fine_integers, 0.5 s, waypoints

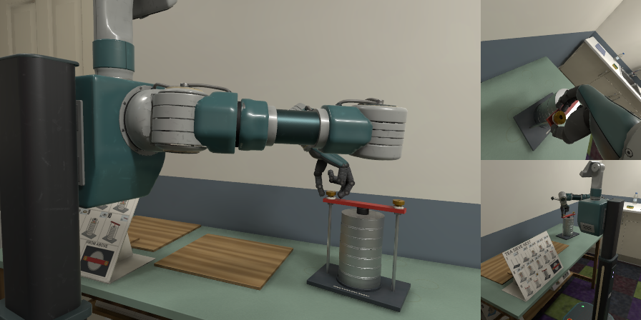R 530 -287 245, 0 1 -100, 37 -93 -1, 34, tips 14 22 124, 24 71 125, 6 71 125, -10 40 65, -21 39 58. Base. Camera -368 -553 416, 84 53 -10, 53 -85 2
52988,-28663,24524,-30716,-5854,-49,3388,1448,2198,12446,2375,7059,12500,590,7112,12509,-974,4009,6482,-2109,3910,5821,0,0,0

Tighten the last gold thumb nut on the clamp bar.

52826,-28480,24693,-23948,-20193,-134,3355,1464,2206,12448,2376,6997,12495,586,7056,12499,-976,4010,6555,-2111,3916,5889,-3,-1,-3
